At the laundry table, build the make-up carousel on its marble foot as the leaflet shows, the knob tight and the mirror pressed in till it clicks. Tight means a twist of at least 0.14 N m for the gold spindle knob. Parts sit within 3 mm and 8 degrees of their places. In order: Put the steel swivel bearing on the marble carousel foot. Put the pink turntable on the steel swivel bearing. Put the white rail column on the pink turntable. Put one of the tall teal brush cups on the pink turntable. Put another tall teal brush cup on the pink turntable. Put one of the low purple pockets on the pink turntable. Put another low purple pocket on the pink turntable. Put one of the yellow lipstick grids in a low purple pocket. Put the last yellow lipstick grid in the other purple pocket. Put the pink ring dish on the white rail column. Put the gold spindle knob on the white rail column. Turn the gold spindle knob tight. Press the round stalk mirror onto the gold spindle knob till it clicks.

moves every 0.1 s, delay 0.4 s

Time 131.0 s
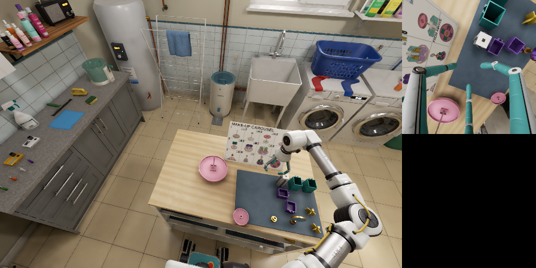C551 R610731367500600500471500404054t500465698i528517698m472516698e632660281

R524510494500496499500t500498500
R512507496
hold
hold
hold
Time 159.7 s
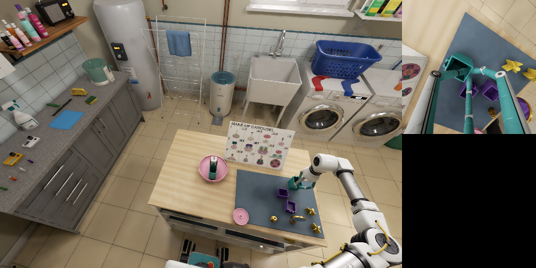C551 R649755350500600500481500402007t500491700i508505700m490506699e640666262

Rt500502499i499499499m502498499
Rt500517493i480488491m520488490
Rt500532484i462478477m537477476
Rt500542477i452471466m548471464
Ri453472466
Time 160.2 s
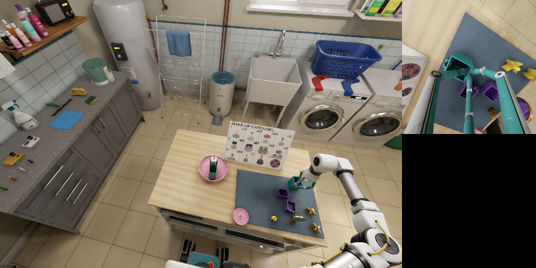C551 R649755350500600500481500402004t500491700i507505699m494504700e640666262

hold
hold
Rt500539479
hold
hold
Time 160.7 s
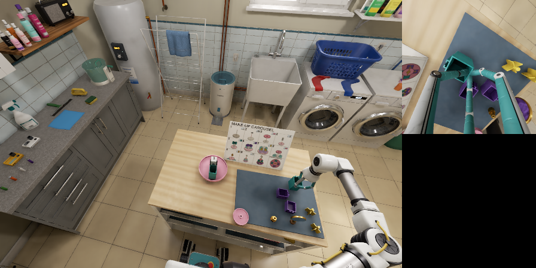C551 R649755350500600500481500402000t500495698i503504698m497504699e640666262

hold
R496487500
R492476501500502500500
R478466505501506500500
R463462509500510500500
R447463513500514500500
R439464515500517500500
R434467516500518501500
R433469516500519501500
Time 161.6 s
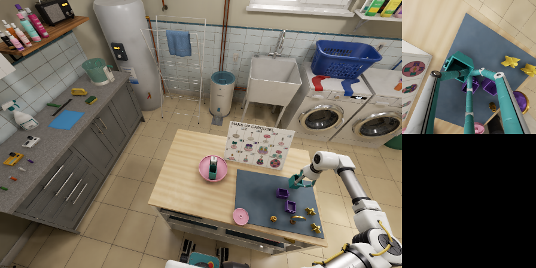C551 R646748351500600500478500403000t500495698i503504698m497504699e640664262

R432471516500519501500
R432472517500519501500
R432473517500519501500e484490532
R432472517500519501500
R431472517500519500500
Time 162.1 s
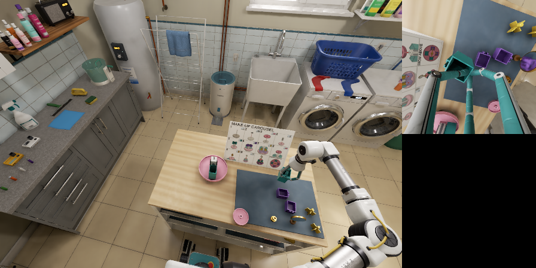C551 R622735358500600500456500410000t500495698i503504698m497504699e638661268

R431473516500519500500
R431473517500519501500
R432473516500519501500
R432473516500519501500
R432472516500519501500
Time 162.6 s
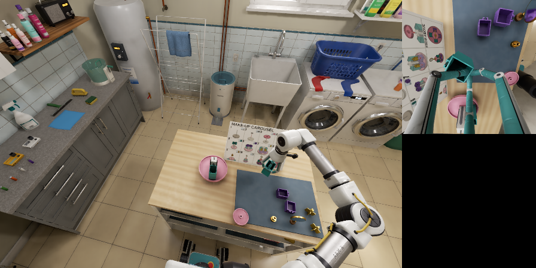C551 R595725365499600500434500425000t500495698i503504698m497504699e632658281

R431472517500519501500
R431473517500519500500
R431473517500519500500
R432473517501519500500
R432473516501519501500
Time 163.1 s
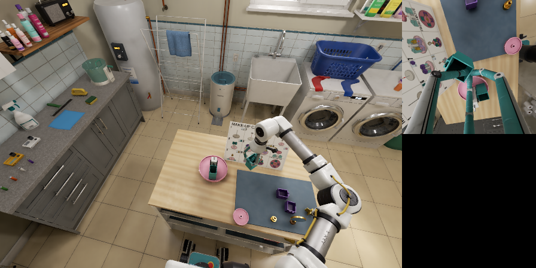C551 R569715372498600501416499445000t500495698i503504698m497504699e620654297

R432473516501519501500
R431474516500519501500
R430476517500519501500
R430482517500519500500
R429490517500519500500
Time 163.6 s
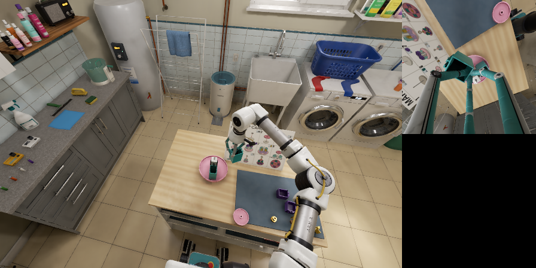C551 R542704379498600501405499469000t500495698i503504698m497504699e603649311

R432506516501519500500
R437522515501517501500
R451540511501514501500
R466551508501510501500
R481550504
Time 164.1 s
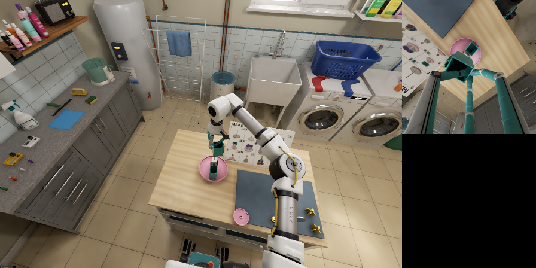C551 R515697386498600500400498496000t500495698i503504698m497504699e579643322

R491541501
R496525499
hold
hold
hold
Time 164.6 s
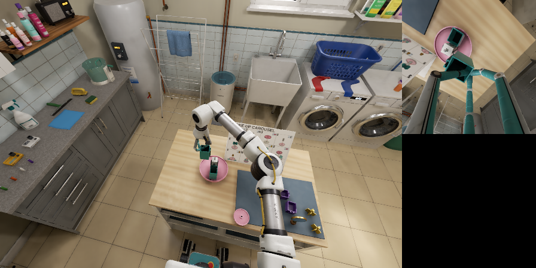C551 R499714390497600501401497512000t500495698i503504698m497504699e564650326

hold
hold
hold
R499499499
hold
R499500499
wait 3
R503503497
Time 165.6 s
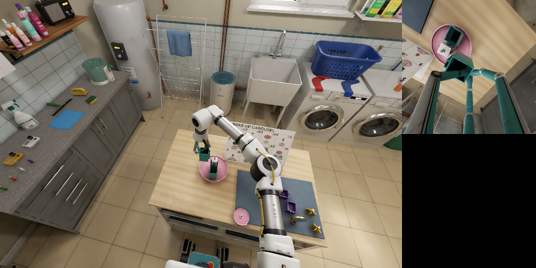C551 R499719390497600502401497512000t500495698i503504698m497504699e564653326

R507508496
R509511496499500499500
R507510497
R505509498
R503508498
R502508498
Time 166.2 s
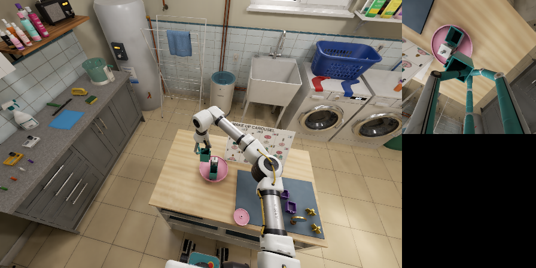C551 R500720390497600502401497512000t500495698i503504698m497504699e565654326

R501508499
R500509499
R499509499
R499507498
hold
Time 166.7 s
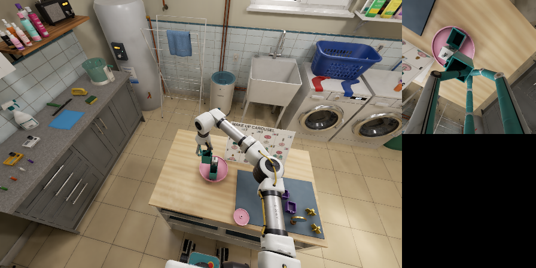C551 R502725390497600501401497512000t500495698i503504698m497504699e567656325

hold
hold
hold
R498509499
R498519499
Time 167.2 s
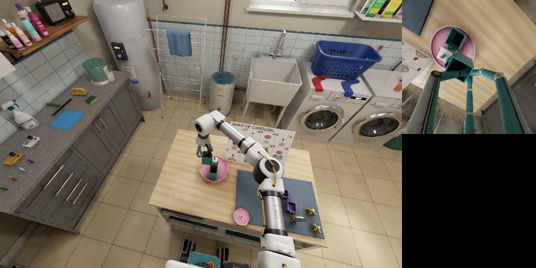C551 R503728389498600501401497512000t500495698i503504698m497504699e568658325

R498530499
R498534499
R499536499
R499534499
R499529499
R499522499
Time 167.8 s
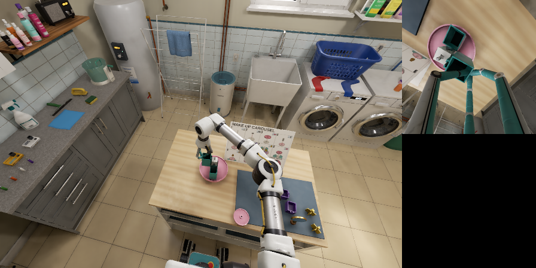C551 R502736389498600501401497512000t500495698i503504698m497504699e567662325

R499516499
R499512499
R499508499
hold
hold
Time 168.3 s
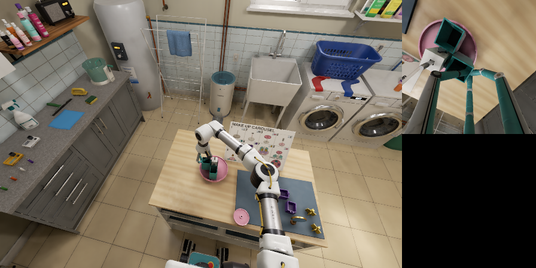C551 R502747389498600501401498512000t500495698i503504698m497504699e567667325

hold
R500499499t500520491i475484487m526484486
Rt500499500i500500501m500500501
R499498499i501500500m499500500
Rt500499500i501501500m499500500
R499499499t500499500i501500499m499500499
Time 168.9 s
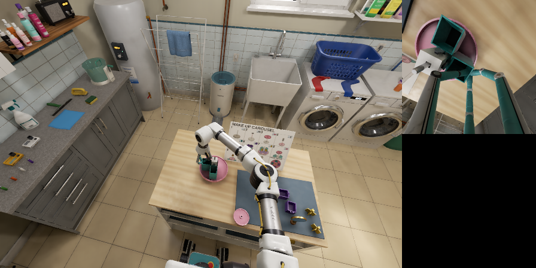C551 R502749390498600501401497512000t500495698i503504698m497504699e566669325

Rt500498499i502500499m499501499
Rt500492500i506502500m492503499
Rt500491501i508502501m491503500
Rt500495502m493502501
R498493499
R497483499
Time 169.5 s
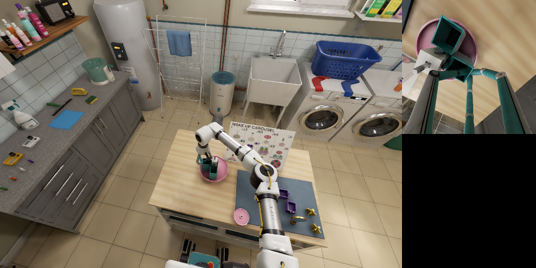C551 R502749389498600501401498512008t500489698i507507698m492507699e566669325

R498469499m501499500
R500458498
R508450495
R519446490500501500500
R534449485t500498500i503501501m498501500
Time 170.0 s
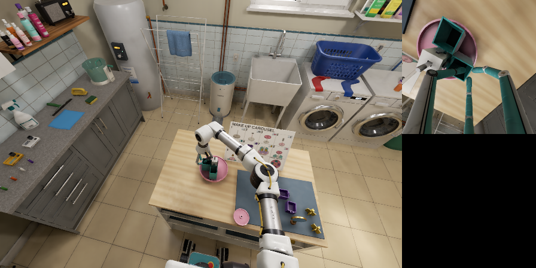C551 R502745389498600501401498512020t500484700i513508699m485509700e567667325

R548459481
R558473477500501500500t500498500i502501500
R563487475
R565497473499502499500
R565505473e559501469
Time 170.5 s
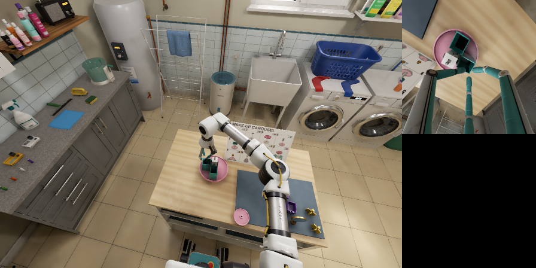C551 R509728387498600502401497513021t500483700i515509700m485509700e574659324

R565510473
R565513474499501499500
R565513474499502499500
R565514474
R565514474
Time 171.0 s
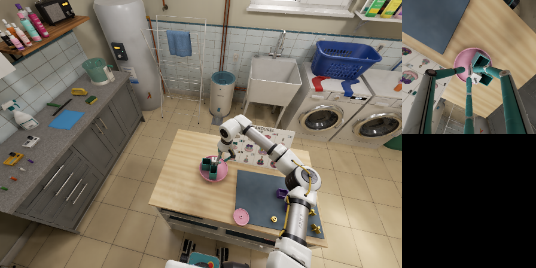C551 R534724377498600502401498515024t500482700i516509699m484509700e597656315

R565514473499501500500
R565513474499502500500
R565513474
R565514474499502499500
R565514473
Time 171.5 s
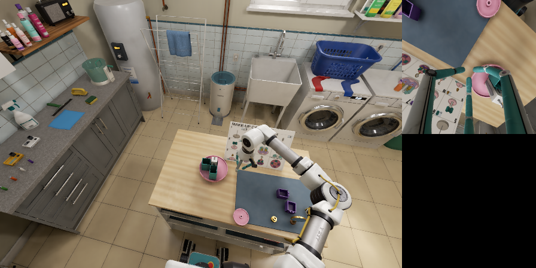C551 R561730367498600501401498516024t500482700i516509699m484509700e618658300

R564515474500501499500
R564517474500501499500e524503454
R563520474500502499500e521504455
R562524475e518502458
R557531477e514507463
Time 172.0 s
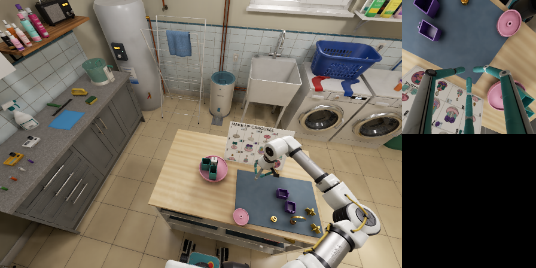C551 R590736356499600501402498519024t500482700i516509699m484509700e634662278

R551538479500501499500
R539540484
R525537489
R513527494
R504515497
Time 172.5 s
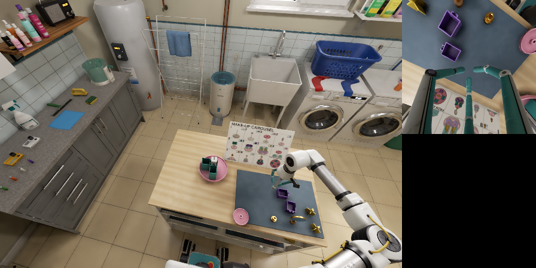C551 R612746348499600501402499520024t500482700i516509699m484509700e640663264

hold
hold
hold
hold
hold
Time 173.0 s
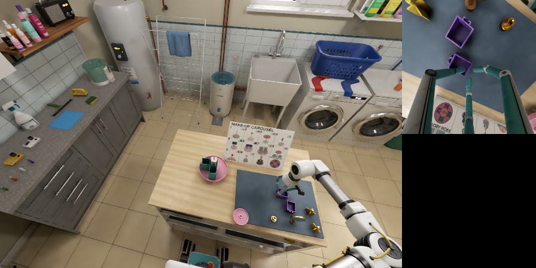C551 R621758344499600501402499521024t500482700i516509699m484509700e641667259

hold
R498498500
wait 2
R499507500499500500500
R499516501
R499521500
R499519500t500503500i498499500m503498500
R499512499t500505500i496498500m505497500
R498506499t500505500
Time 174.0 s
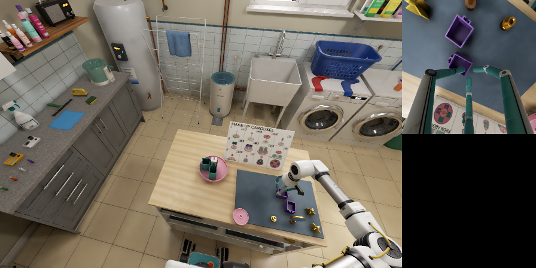C551 R621760345500600500402500521024t500482700i516509699m484509700e641667259

Rt500505500i496498500m505497500
Rt500505500i496498500m505497500
R499499499t500505500i496498500m505497500
Rt500505500i496498500m505497500
Rt500501500i496497500m501499500
